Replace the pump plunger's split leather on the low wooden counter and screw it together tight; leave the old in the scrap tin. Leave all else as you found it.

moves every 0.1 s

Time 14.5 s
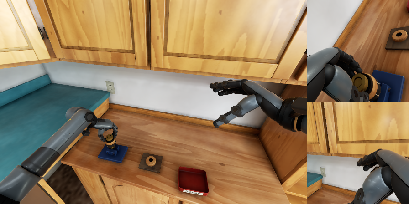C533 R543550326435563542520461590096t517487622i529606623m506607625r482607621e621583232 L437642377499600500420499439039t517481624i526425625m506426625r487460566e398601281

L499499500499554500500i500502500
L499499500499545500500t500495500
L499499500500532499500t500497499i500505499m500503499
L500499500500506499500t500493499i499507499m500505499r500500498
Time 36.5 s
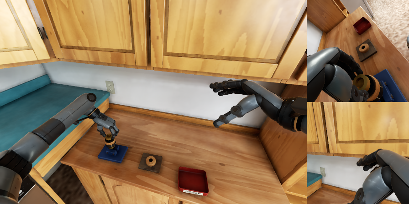C534 R543550326435564542520461590096t517487622i529606623m506607625r482607621e620583232 L437640377500600501400500509032t517478624i526429625m506429624r487460566e399586296

L500500499500461500500t501490498i500505499m500503499
L500500499500450500500t502493499i500504500r500500497
L500501499500447500500t502492498i500505499r500500497e478503461
L501501499500447500500t502491498m500503499e490516464
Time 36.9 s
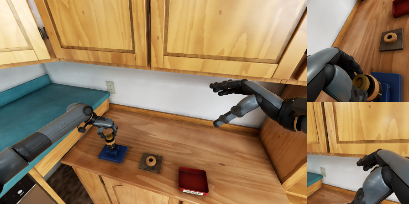C533 R543550326435563542520461590096t517487622i529606623m506607625r482607621e621583232 L437639378499600499411499454031t516477623i526429625m506430624r487460563e390587283

L501500499501448499500t502490498i499507498m500504499r500500497e499524470
L500500500501449499500
L500500500501448500500i500506499r500499497
L500500500501446501500
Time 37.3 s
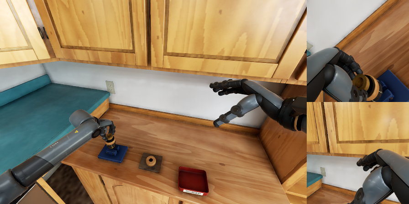C533 R543550326435563542520461590096t517487622i529606623m506607625r482607621e621583232 L437639377500600499469499405030t516477623i526429625m506430624r487459559e392598273

L500500500501444501500
L500500500500444501500r500499498
L499500500500444500500
L499499500500444501500t502491499r500499499
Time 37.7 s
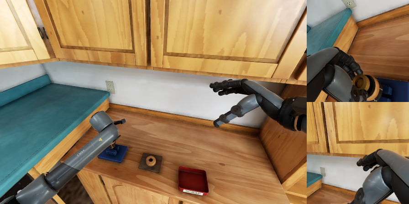C533 R543550326435563542520461590096t517487622i529606623m506607625r482607621e620583232 L436640377501600500557499418030t517477623i526429625m506431624r487458557e407610279

L500499500500451501500t501496500i500502500m500501500
L500499500500462501500t499500500i500499500m500499500r500501501
L500499499500477501500i500498500m500498500
Lt500501500i500498500m500498500
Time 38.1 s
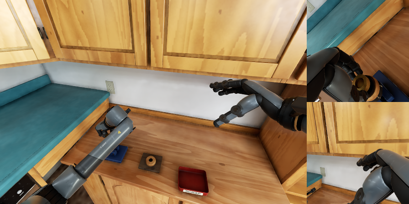C533 R543550326435563542520461590096t517487622i529606623m506607625r482607621e620583232 L437639377501600500592500462033t516479624i526428625m506429624r487458557e422614288

Lt501502500i500498500m500497500
Li500498500m500498500
hold
L500500501499509500500r500500501
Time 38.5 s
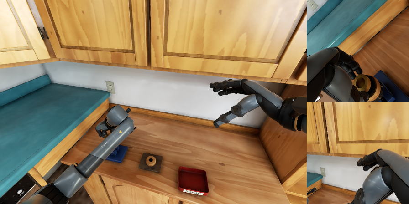C533 R543550326435563542520461590096t517487622i529606623m506607625r482607621e620583232 L437639377500600500593500463037t516480624i526426625m506427624r487459557e422614288

L500500501499521500500m500499501r500501505
L499500500500536500500r500501505e466492479
L499501499500548500500r500501506
L499501498500554500500r500500504
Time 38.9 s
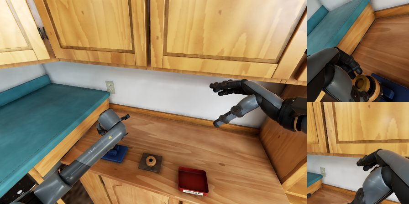C533 R543550326435563542520461590096t517487622i529606623m506607625r482607621e620583232 L436640377499600499564500423038t517481624i526426625m506426625r487460563e409611281

L500500499500555499500r500500503
L501500500500555499500r500500502e462472482
L501500500500555499500
L500499500500554499500r500500501
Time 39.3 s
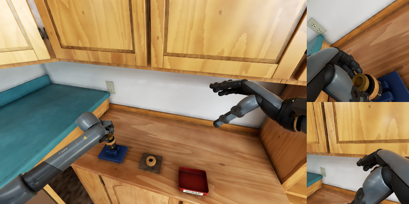C533 R543550326435563542520461590096t517487622i529606623m506607625r482607621e620583232 L437640377499600499497499400038t517481624i526426625m506426625r487460566e394600273

L500499500500552499500
L499499501500550499500e492475518
L499499501500550499500
L501498501500551499500t500495500i499506500m500505500
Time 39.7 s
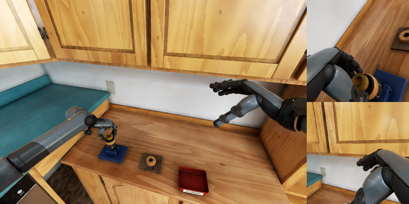C533 R543550326435563542520461590096t517487622i529606623m506607625r482607621e620583232 L437640377499600500422499438038t517481624i526425625m506426625r487460566e389588280

L501497501500553499500m500506500
L501497501499551499500t500495500i499506500m500506500
L501498501499542499500t500498499i500503499m500501499
L501498500500525500500t500494499i500505499m500502499r500500499
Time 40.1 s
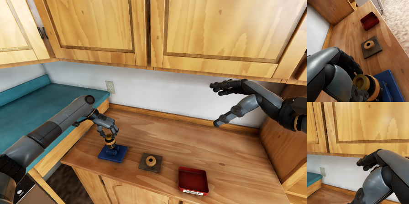C533 R543550326435564542520461590096t517487622i529606623m506607625r482607621e620583232 L437639377500600500400500499032t517478624i526429625m506430625r487460566e399587296

L501498499500498500500t501489497i500506498m500503498r500500497
L500499499500474500500t500488498m500504499
L500499499500457500500t501487498i500506499m500504499r500500497
L500500499500448500500t502488498r500500497
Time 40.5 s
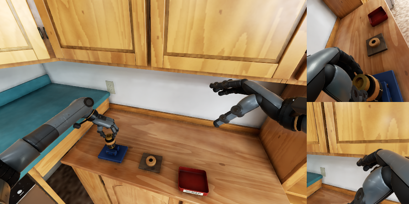C533 R543550326435563542520461590096t517487622i529606623m506607625r482607621e621583232 L437639378499600500403499477031t515477623i526430625m506431624r487460563e394587289

L500500499500446500500e481507461
L501500499501447500500t503489498r500500497e493519465
L501500499501447499500
L501500499501447499500m500505498r500499497e510527481
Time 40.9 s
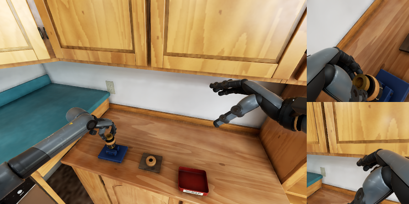C533 R543550326435563542520461590096t517487622i529606623m506607625r482607621e620583232 L437639378500600499449499414030t516477624i526429625m506431625r487460560e390593275

L501500499501446500500
L500500499501445500500
L500500500500444500500r500499498
L500499500500444501500
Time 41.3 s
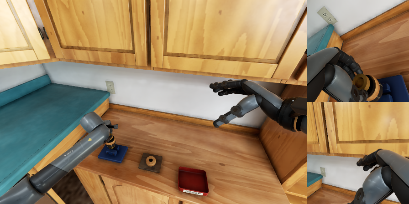C533 R543550326435563542520461590096t517487622i529606623m506607625r482607621e620583232 L436640377501600499527499404030t516477624i526429625m506431624r487459558e400607275

L500499500500444501500
L500499500500446501500t501492499i500505499m500503499r500499500
L500498500500455501500t500498500i500501500m500501500r500500501e537507527
L500498500500470501500t500501500i500499500m500499500
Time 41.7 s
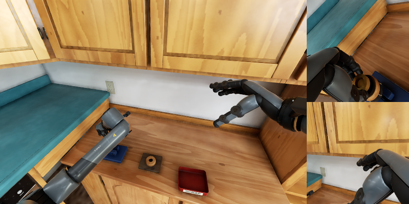C533 R543550326435563542520461590096t517487622i529606623m506607625r482607621e620583232 L436640377501600500586499449031t516478624i526429625m506431624r486458557e418613285

L500499500500496501500i500498500m500498500
L500499500500521501500t501501500i500497500m500498500
L499500499500540500500t501502500i500497500m500497500
L499501499500551500500t500503500i500497500e456486472
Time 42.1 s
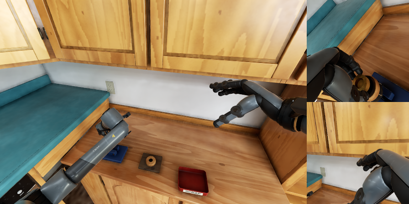C533 R543550326435563542520461590096t517487622i529606623m506607625r482607621e620583232 L437640377500600500579500439035t517479624i526427625m506429624r487458557e413612282

L499501499500555500500
L500500500500556500500m500499500r500501502
L501500500500556499500t500500499m500499500r500501505
L501500500500555499500r500501505
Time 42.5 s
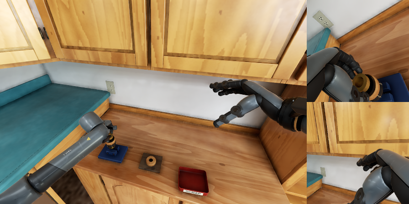C533 R543550326435563542520461590096t517487622i529606623m506607625r482607621e621583232 L437640377499600499509499400040t516482624i526424625m506426624r487459558e396602273

L500499500500553499500i500501499r500501506
L500499500500552499500r500501505
L500499501500551499500
L500498501500550499500i500501500m500501500r500500502e506488526
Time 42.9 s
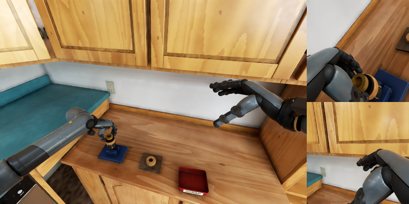C533 R543550326435563542520461590096t517487622i529606623m506607625r482607621e621583232 L437640377499600499429499430039t517482623i526426624m506426624r487460566e389589279

L500498501500552499500t500496500i500504500m500505500
L501498501500554499500
L501497501500548499500i500504500m500505500
L501498500500538500500t500497500i500499500m500499500
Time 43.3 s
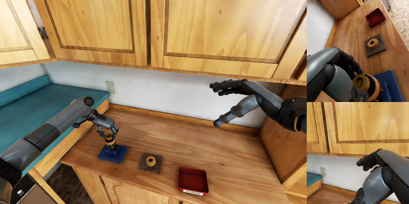C534 R543550326435564542520461590096t517487622i529606623m506607625r482607621e620583232 L437639377500600500400500498033t517479623i526428624m506430625r487460567e398587294

L501498499500523500500t500498500i500501500m500501500
L500499499499509500500t501494499i500503499m500502499r500500498
Lt501490498i500505499m500505498r500500497
hold
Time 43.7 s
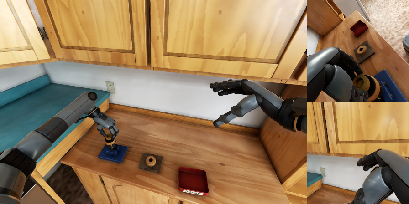C533 R543550326435563542520461590096t517487622i529606623m506607625r482607621e620583232 L437639378500600500402500519031t517478623i526429624m506430624r487460565e402586299

Li500504500m500505499r500500497
L501499500500491500500r500500497
L501500499501478500500r500500497
L500500499501464500500r500500497
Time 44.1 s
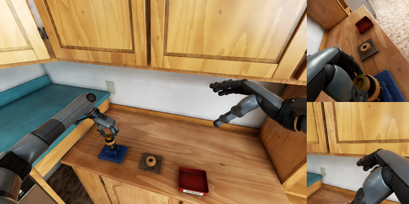C533 R543550326435563542520461590096t517487622i529606623m506607625r482607621e620583232 L437639377500600500400500509031t517478623i526430625m506431624r487460562e399587295

L500501499500452500500r500500497
L499502499500447500500
L500502499500447500500t501491499r500499498e486512463
L500501499500447500500i500504499e497522468
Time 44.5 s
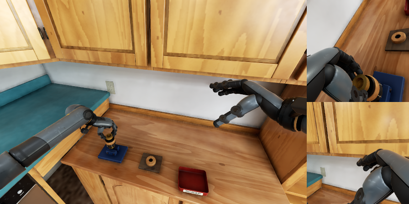C533 R543550326435563542520461590096t517487622i529606623m506607625r482607621e620583232 L437639378499600499425499434031t516477623i526430625m506431624r487460558e390589280

L500501499501447500500r500499499
L500501500501447500500
L500501500501446500500r500499499
L499501500500444500500
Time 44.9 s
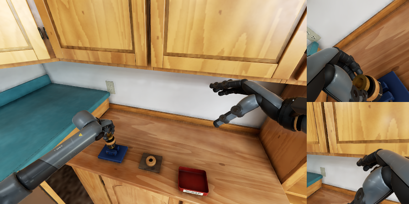C533 R543550326435563542520461590096t517487622i529606623m506607625r482607621e620583232 L437639378500600499484499401030t516477623i526430624m506431625r487459558e394601273

L499501500500444501500
L499501500500444501500
L499500500500444501500
L499500500500450501500t501495499i500502499m500502499
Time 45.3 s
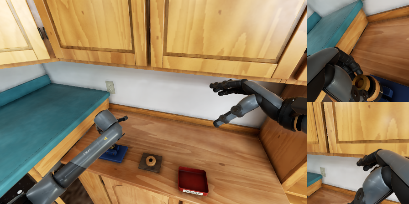C533 R543550326435563542520461590096t517487622i529606623m506607625r482607621e620583232 L436639377501600500571499429031t517477623i526430624m506431624r487458557e411612282

L500500500500460501500t500499500i500499500m500499500
L500500499500481501500t500501500
L500500499500508501500t500501500i500498500m500498500
L499500500499531500500t500502500i500498500m500498500e471494483
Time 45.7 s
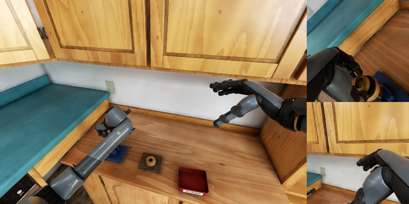C534 R543550326435563542520461590096t517487622i529606623m506607625r482607621e620583232 L436639377500600500590500456033t516479624i526428624m506430625r487458557e419614286

L499501500499546500500t500502500i500497500m500497500
L499500500500553500500t500502500i500498500
L500500499500556499500i500499500e457478473
L501500499500556499500m500499500r500501504
